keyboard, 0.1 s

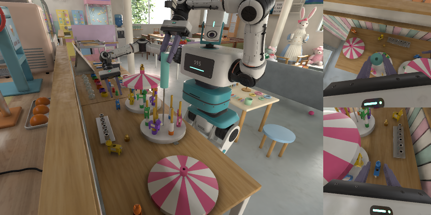R -283 448 980, 33 80 -50, -91 11 -40, 49. L 18 165 747, -32 86 -39, -77 0 64, 39. Base. Camera 549, 1 48 88, 100 -2 0

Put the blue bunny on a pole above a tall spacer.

R> f5 q1 L> f14 x10
